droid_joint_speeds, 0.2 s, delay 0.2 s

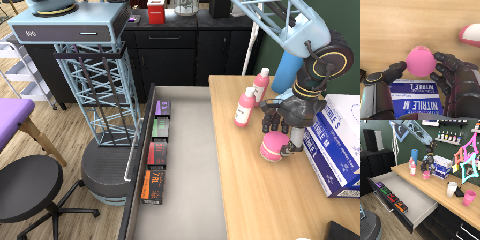R joints -53 68 21 59 -24 56 -105, 462 779 208, 1 0 -100, -100 0 -1, 72, tips 0 -46 176, 30 42 178, 0 50 178, -30 39 178. Torso joints 748. Camera 863 486 700, -70 -3 -72, -3 100 -1

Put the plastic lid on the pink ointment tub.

[0.00, 0.00, 0.00, 0.00, 0.00, 0.00, 0.00, 0.53, 0.000, -0.040, 0.005, 0.000, 0.023, 0.001, 0.000, 0.055, 0.005, 0.000, 0.011, 0.000, 0.000]
